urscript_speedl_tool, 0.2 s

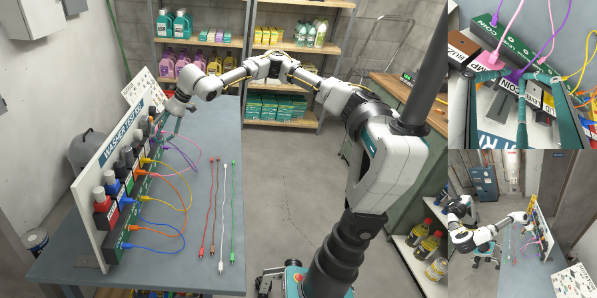R -231 573 863, -49 87 -7, 13 0 -99, 17, tips 0 -35 197, 6 3 199, -3 0 197. Base. Camera 783, 3 57 82, 100 -6 0

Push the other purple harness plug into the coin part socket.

speedl(in_tool([0.047, -0.011, -0.120, 0.16, 0.00, 0.27]), a=5)
rq_move(232)
set_thumb([0.000, -0.005, 0.005])
set_index([0.000, 0.000, 0.000])
set_middle([-0.016, 0.010, 0.015])
set_base([0.000, 0.000, 0.00])
